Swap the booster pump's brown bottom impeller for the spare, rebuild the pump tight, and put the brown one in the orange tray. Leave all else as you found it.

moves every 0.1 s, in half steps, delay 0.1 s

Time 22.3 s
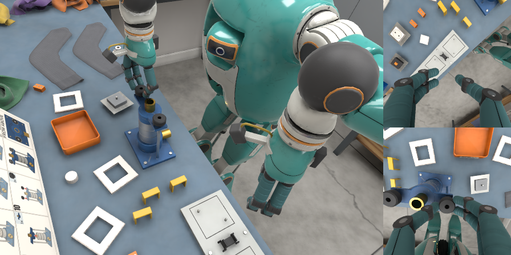C548 R482614383500600500437500577024t500478645i512519646m488519646e457537452 L542596308500600500533500595030t500524645i512476647m488476647e611566304

R500498502500454500500t500530484i500478490m500478490
R500498502500412500500t500532483i500476489m500476489
R500498502500392500500e494514501
R500498502500388500500m500476490
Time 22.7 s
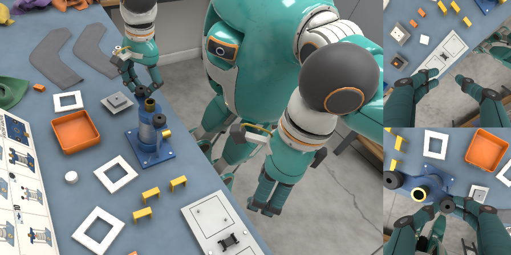C548 R482614383500600500410500543022t500480644i512518645m488518645e456539452 L542596308500600500533500595030t500524645i512476647m488476647e611566304

R498498502500390500500
R498498502500390500500
R498498502500390500500e494516503
R498498502500388498500
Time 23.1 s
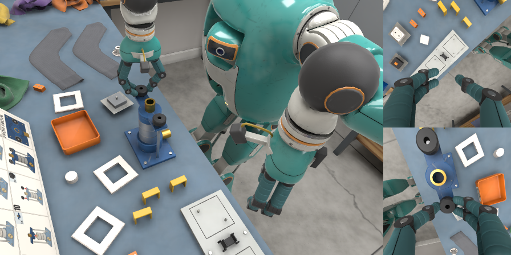C548 R482614384500600500407500462022t500480644i512518645m488518646e454544452 L542596308500600500533500595030t500524645i512476647m488476647e611566304

R498498502500388498500
R498498502500388500500e496514501
R498498502500390500500
R498498500500390498500
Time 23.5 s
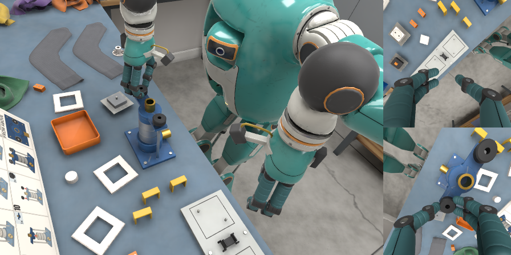C548 R482614384500600500466500406022t500480644i512519645m488518646e453547452 L542596308500600500533500595030t500524645i512476647m488476647e611566304

R498498500500388498500e496512499
R498498500500388500500
R498498500500390500500
R498498500500390500500
